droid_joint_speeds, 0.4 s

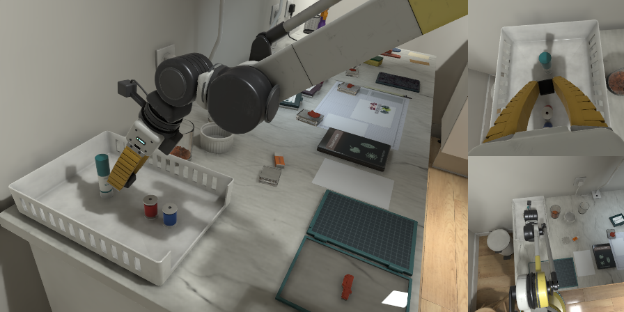R joints -45 47 130 6 61 169, 558 558 75, 29 41 -87, 82 -58 0, 30. Torso joints 17. Camera -25 560 509, 78 -30 -55, -31 -95 9

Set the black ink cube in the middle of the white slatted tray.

[0.00, 0.05, 0.04, 0.00, 0.00, -0.01, 0.78, 0.000]
